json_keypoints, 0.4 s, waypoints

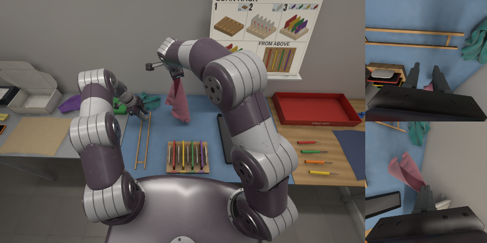R 577 82 1194, 56 1 -83, 75 42 52, 1. L 516 261 923, 0 -37 -93, 100 -4 2, 34. Base. Head 5 57. Camera 13 8 1676, 54 4 -84, 8 -100 0
{"right": {"points": [508.8, 80.6, 1292.9, 568.8, 77.4, 1188.5, 584.4, 86.1, 1199.3]}, "left": {"points": [515.5, 306.2, 1034.5, 543.0, 260.4, 923.6, 488.9, 262.5, 922.6]}, "base": [0.0, 0.0, 0.000], "head": [0.080, 0.998]}

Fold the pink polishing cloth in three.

{"right": {"points": [513.9, 85.1, 1297.7, 574.5, 85.1, 1193.7, 590.8, 87.7, 1205.1]}, "left": {"points": [515.2, 306.1, 1033.9, 542.7, 260.4, 923.1, 488.6, 262.4, 922.1]}, "base": [0.2, -0.2, 0.000], "head": [0.081, 0.998]}
